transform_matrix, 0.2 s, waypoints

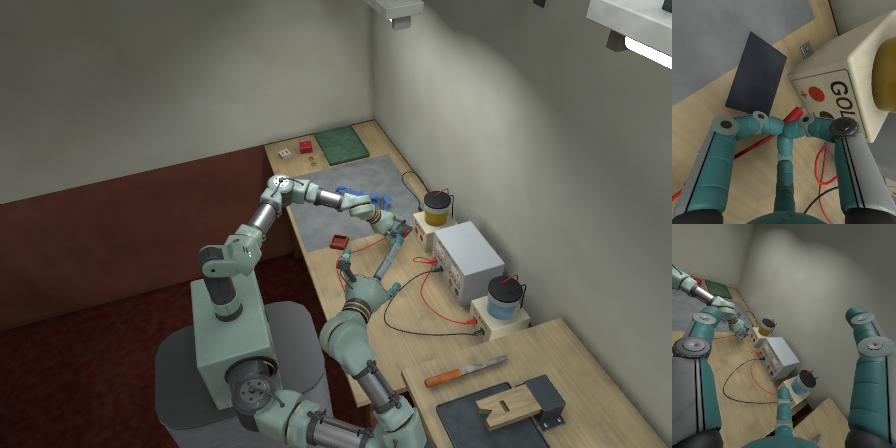R 395 -86 485, 61 79 -7, 79 -61 -1, 142, tips 0 -82 147, 71 41 147, -71 41 147. L 646 408 49, 63 0 -78, 78 1 63, 1, tips 0 7 131, 9 -3 134, -9 -3 134. Base. Camera 144 -797 1285, 16 73 -67, 96 -28 -8
right matrix: 0.053 0.791 0.609 0.395 0.050 -0.612 0.790 -0.086 0.997 -0.011 -0.072 0.485; gripper: 0.142; thumb: 0.000 -0.082 0.147; index: 0.071 0.041 0.147; middle: -0.071 0.041 0.147
left matrix: -0.008 0.776 0.631 0.646 1.000 0.008 0.003 0.408 -0.002 0.631 -0.776 0.049; gripper: 0.001; thumb: 0.000 0.007 0.131; index: 0.009 -0.003 0.134; middle: -0.009 -0.003 0.134
base: 0.000 0.000 0.000

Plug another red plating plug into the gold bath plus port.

right matrix: 0.053 0.791 0.609 0.394 0.050 -0.612 0.790 -0.086 0.997 -0.011 -0.072 0.485
left matrix: 0.023 0.794 0.607 0.657 1.000 -0.017 -0.016 0.406 -0.002 0.608 -0.794 0.047; gripper: 0.000; thumb: 0.000 0.005 0.130; index: 0.000 0.000 0.128; middle: 0.000 0.001 0.128
base: 0.000 0.000 -0.001
